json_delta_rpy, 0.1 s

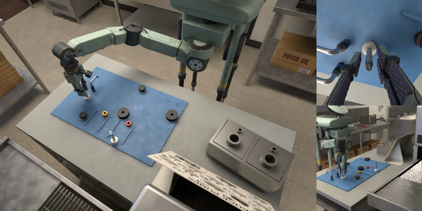R 647 -435 975, 0 0 -100, 94 34 0, 30. Base. Camera 1031 275 1774, -49 -33 -81, -50 86 -5

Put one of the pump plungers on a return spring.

{"arm": {"position": {"x": 0.5, "y": -0.2, "z": -2.5}}}
